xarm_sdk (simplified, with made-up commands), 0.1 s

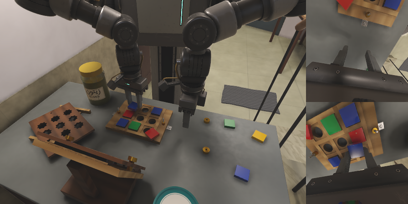R 398 -80 58, 1 0 -100, -33 -94 -1, 37. L 485 130 86, 0 0 -100, -98 19 0, 49. Base. Camera 913 101 517, -75 -15 -65, -17 98 -4
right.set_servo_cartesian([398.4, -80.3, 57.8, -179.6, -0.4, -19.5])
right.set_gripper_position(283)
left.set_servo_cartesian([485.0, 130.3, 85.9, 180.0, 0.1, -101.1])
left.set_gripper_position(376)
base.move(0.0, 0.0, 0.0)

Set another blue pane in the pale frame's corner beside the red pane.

right.set_servo_cartesian([374.7, -88.9, 51.7, -180.1, -0.3, -13.5])
right.set_gripper_position(210)
left.set_servo_cartesian([485.1, 130.5, 85.9, 180.0, 0.1, -101.1])
